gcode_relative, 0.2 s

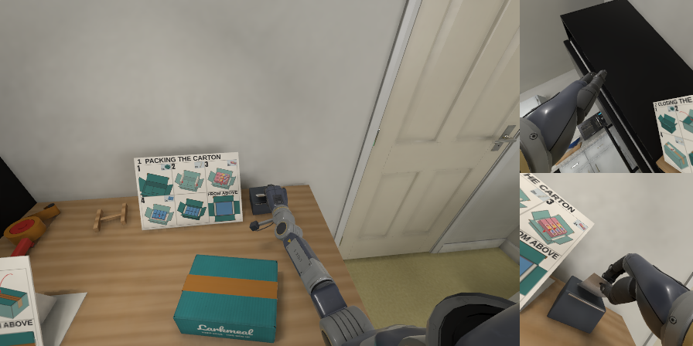R 741 -294 136, 76 -13 -64, 63 -11 77, 0, tips 16 44 122, 22 53 124, 6 53 123, -10 42 56, -22 42 51. L 331 562 385, 61 61 -50, -35 -35 -87, 29, tips 55 -104 74, 27 -143 97, 5 -153 102, -18 -145 97, -40 -123 85. Base. Head -20 36. Camera 115 -30 736, 76 -28 -58, -34 -94 0

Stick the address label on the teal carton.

T1 G91 G1 X-9.7 Y1.8 Z26.4 A-0.3 B-2.5 C0.0 S0.0
T2 G91 G1 X0.0 Y0.0 Z0.0 A0.0 B0.0 C0.0 S28.6
